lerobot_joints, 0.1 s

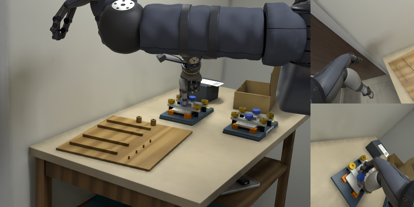R joints 38 71 -59 89 37 -77 104, 481 -569 63, 0 0 -100, 22 -97 0, 19, tips 13 29 124, 24 63 125, 6 64 125, -10 42 56, -22 41 51. L joints 86 13 -67 86 49 -97 62, 611 -4 358, 0 0 -100, -100 0 0, 96, tips 15 12 123, 21 -106 124, 4 -106 125, -13 -107 122, -28 -104 102. Torso joints 752. Base. Camera 73 1142 578, 28 -92 -29, -95 -30 6
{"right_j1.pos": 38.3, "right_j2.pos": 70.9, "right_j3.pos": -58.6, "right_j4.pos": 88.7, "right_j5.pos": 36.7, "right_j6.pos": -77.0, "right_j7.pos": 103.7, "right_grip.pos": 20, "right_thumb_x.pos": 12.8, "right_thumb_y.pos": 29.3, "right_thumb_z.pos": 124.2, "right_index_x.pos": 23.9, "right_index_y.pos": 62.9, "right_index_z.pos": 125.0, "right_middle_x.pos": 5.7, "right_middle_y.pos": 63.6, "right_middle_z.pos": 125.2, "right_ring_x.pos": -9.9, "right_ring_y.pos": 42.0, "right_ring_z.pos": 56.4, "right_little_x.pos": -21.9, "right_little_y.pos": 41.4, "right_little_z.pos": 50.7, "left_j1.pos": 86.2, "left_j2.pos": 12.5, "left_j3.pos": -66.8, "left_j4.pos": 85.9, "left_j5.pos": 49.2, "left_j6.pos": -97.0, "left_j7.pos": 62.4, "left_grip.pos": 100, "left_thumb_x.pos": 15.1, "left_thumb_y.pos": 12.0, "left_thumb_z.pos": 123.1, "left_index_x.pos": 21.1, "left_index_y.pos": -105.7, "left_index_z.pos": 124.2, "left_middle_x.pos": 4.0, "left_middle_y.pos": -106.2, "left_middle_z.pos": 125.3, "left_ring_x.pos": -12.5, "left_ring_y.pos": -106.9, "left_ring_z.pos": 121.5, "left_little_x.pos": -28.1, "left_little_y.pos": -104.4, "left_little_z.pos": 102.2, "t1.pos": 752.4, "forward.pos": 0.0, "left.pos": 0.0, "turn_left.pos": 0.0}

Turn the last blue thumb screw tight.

{"right_j1.pos": 38.9, "right_j2.pos": 69.3, "right_j3.pos": -58.0, "right_j4.pos": 87.3, "right_j5.pos": 37.1, "right_j6.pos": -80.9, "right_j7.pos": 107.0, "right_grip.pos": 4, "right_thumb_x.pos": 18.1, "right_thumb_y.pos": 55.3, "right_thumb_z.pos": 114.2, "right_index_x.pos": 21.6, "right_index_y.pos": 51.6, "right_index_z.pos": 121.1, "right_middle_x.pos": 5.2, "right_middle_y.pos": 51.5, "right_middle_z.pos": 120.0, "right_ring_x.pos": -9.9, "right_ring_y.pos": 42.5, "right_ring_z.pos": 56.0, "right_little_x.pos": -21.4, "right_little_y.pos": 41.0, "right_little_z.pos": 51.4, "left_j1.pos": 86.2, "left_j2.pos": 12.6, "left_j3.pos": -66.8, "left_j4.pos": 86.1, "left_j5.pos": 49.2, "left_j6.pos": -97.1, "left_j7.pos": 62.5, "left_grip.pos": 100, "left_thumb_x.pos": 15.1, "left_thumb_y.pos": 12.0, "left_thumb_z.pos": 123.1, "left_index_x.pos": 21.1, "left_index_y.pos": -105.7, "left_index_z.pos": 124.2, "left_middle_x.pos": 4.0, "left_middle_y.pos": -106.2, "left_middle_z.pos": 125.3, "left_ring_x.pos": -12.5, "left_ring_y.pos": -106.9, "left_ring_z.pos": 121.5, "left_little_x.pos": -28.1, "left_little_y.pos": -104.4, "left_little_z.pos": 102.2, "t1.pos": 752.4, "forward.pos": -0.1, "left.pos": 0.0, "turn_left.pos": 0.0}
